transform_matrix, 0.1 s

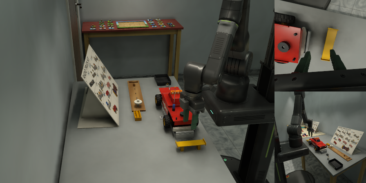R 334 221 114, 0 0 -100, -28 96 0, 48. Base. Camera 673 1165 776, -11 -88 -47, -99 13 0
matrix: -0.960 -0.280 0.001 0.334 -0.280 0.960 0.003 0.221 -0.002 0.002 -1.000 0.114; gripper: 0.048
base: 0.000 0.000 0.000

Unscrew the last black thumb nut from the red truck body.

matrix: -0.791 -0.611 -0.001 0.334 -0.611 0.791 0.002 0.182 0.000 0.002 -1.000 0.139; gripper: 0.042
